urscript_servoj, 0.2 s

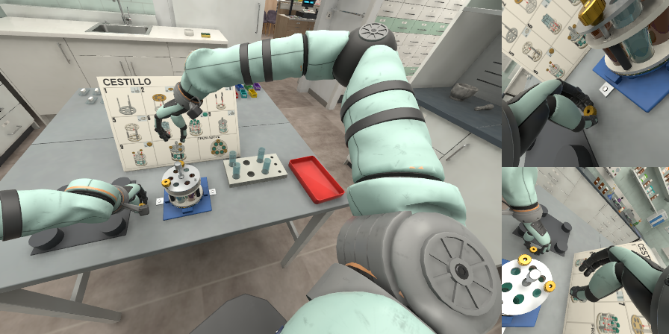R joints 118 68 -105 99 123 -44 15, 562 -144 191, 0 0 -100, 70 71 0, 30, tips 13 18 105, 20 60 105, 6 61 105. L joints 104 38 -106 100 65 -52 98, 531 4 14, 0 0 -100, -91 41 0, 15, tips 13 -27 104, 20 -54 105, 5 -54 105. Torso joints 221. Base. Camera 141 -53 496, 52 -47 -71, -60 -79 9
servoj([2.0574, 1.1830, -1.8391, 1.7271, 2.1452, -0.7727, 0.2614]) # right
rq_move(161) # right
set_thumb([0.013, 0.018, 0.105]) # right
set_index([0.020, 0.060, 0.105]) # right
set_middle([0.006, 0.061, 0.105]) # right
servoj([1.8065, 0.6556, -1.8537, 1.7396, 1.1284, -0.9088, 1.7074]) # left
rq_move(208) # left
set_thumb([0.013, -0.027, 0.104]) # left
set_index([0.020, -0.054, 0.105]) # left
set_middle([0.005, -0.054, 0.105]) # left
set_torso([0.221])
set_base([0.000, 0.000, 0.0000])

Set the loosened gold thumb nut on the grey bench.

servoj([2.0453, 1.1851, -1.8559, 1.7625, 2.0884, -0.7315, 0.2913]) # right
set_thumb([0.012, 0.018, 0.105]) # right
set_middle([0.006, 0.060, 0.105]) # right
servoj([1.8033, 0.6535, -1.8541, 1.7356, 1.1263, -0.9069, 1.7062]) # left
rq_move(255) # left
set_thumb([0.013, -0.029, 0.104]) # left
set_index([0.020, -0.052, 0.105]) # left
set_middle([0.005, -0.053, 0.105]) # left
